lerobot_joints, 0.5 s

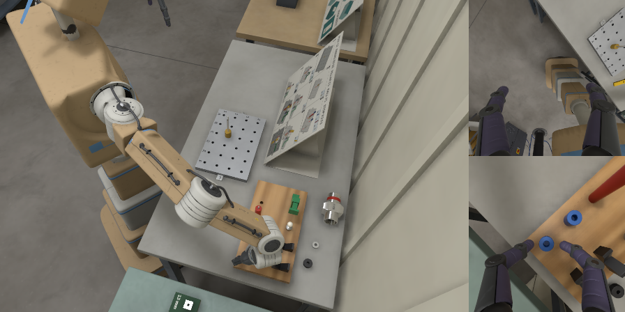R joints 80 83 -129 58 -51 42 76, 182 -627 67, 2 34 -94, 100 -8 0, 42, tips 0 -30 146, 0 29 147. L joints 135 28 -107 107 -84 39 -104, 346 217 397, 0 0 -100, 0 -100 0, 126, tips 0 75 146, 0 -74 147. Torso joints 666. Base. Camera -55 -905 1207, 30 46 -84, 84 -55 0
{"right_j1.pos": 80.2, "right_j2.pos": 83.4, "right_j3.pos": -128.8, "right_j4.pos": 58.1, "right_j5.pos": -50.7, "right_j6.pos": 41.8, "right_j7.pos": 76.2, "right_grip.pos": 34, "right_thumb_x.pos": 0.0, "right_thumb_y.pos": -29.7, "right_thumb_z.pos": 146.1, "right_index_x.pos": 0.0, "right_index_y.pos": 29.3, "right_index_z.pos": 146.9, "left_j1.pos": 135.3, "left_j2.pos": 27.6, "left_j3.pos": -107.2, "left_j4.pos": 107.3, "left_j5.pos": -83.5, "left_j6.pos": 39.2, "left_j7.pos": -104.1, "left_grip.pos": 100, "left_thumb_x.pos": 0.0, "left_thumb_y.pos": 74.6, "left_thumb_z.pos": 146.0, "left_index_x.pos": 0.0, "left_index_y.pos": -74.0, "left_index_z.pos": 146.6, "t1.pos": 666.4, "forward.pos": 0.0, "left.pos": 0.0, "turn_left.pos": 0.0}

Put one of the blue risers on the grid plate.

{"right_j1.pos": 72.7, "right_j2.pos": 81.3, "right_j3.pos": -128.3, "right_j4.pos": 57.3, "right_j5.pos": -41.3, "right_j6.pos": 43.6, "right_j7.pos": 81.6, "right_grip.pos": 20, "right_thumb_x.pos": 0.0, "right_thumb_y.pos": -21.2, "right_thumb_z.pos": 145.1, "right_index_x.pos": 0.0, "right_index_y.pos": 19.9, "right_index_z.pos": 146.7, "left_j1.pos": 135.4, "left_j2.pos": 27.6, "left_j3.pos": -107.1, "left_j4.pos": 107.4, "left_j5.pos": -83.5, "left_j6.pos": 39.2, "left_j7.pos": -104.1, "left_grip.pos": 100, "left_thumb_x.pos": 0.0, "left_thumb_y.pos": 74.6, "left_thumb_z.pos": 146.0, "left_index_x.pos": 0.0, "left_index_y.pos": -74.0, "left_index_z.pos": 146.6, "t1.pos": 666.4, "forward.pos": 0.1, "left.pos": 0.0, "turn_left.pos": 0.0}
